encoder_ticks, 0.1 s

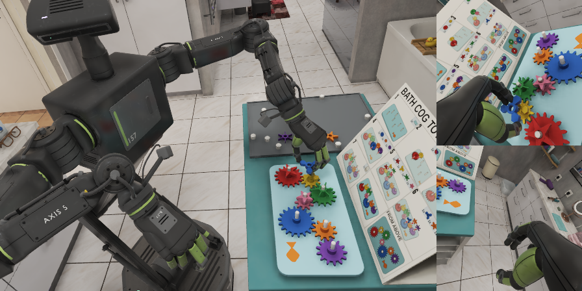R joints 99 72 -83 134 68 -86 68, 411 -267 182, -1 0 -100, 99 -13 -1, 45, tips 15 17 124, 24 76 125, 7 77 125, -10 40 66, -22 39 59. L joints 98 47 -104 106 63 -56 56, 537 161 90, -1 0 -100, -97 24 1, 38, tips 15 -20 124, 23 -71 125, 7 -74 125, -10 -42 58, -22 -41 52. Torso joints 400. Base. Camera 685 -500 738, -43 64 -64, 88 46 -12
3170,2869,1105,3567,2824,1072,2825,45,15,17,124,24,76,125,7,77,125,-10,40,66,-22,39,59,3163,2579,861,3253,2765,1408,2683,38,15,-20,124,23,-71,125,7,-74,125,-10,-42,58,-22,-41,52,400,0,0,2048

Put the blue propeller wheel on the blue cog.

3170,2869,1105,3568,2825,1072,2825,45,15,16,124,24,77,125,7,77,125,-10,40,66,-22,39,59,3164,2477,863,3204,2760,1398,2723,23,14,-23,124,24,-71,125,6,-72,125,-10,-42,61,-21,-41,54,399,0,0,2048
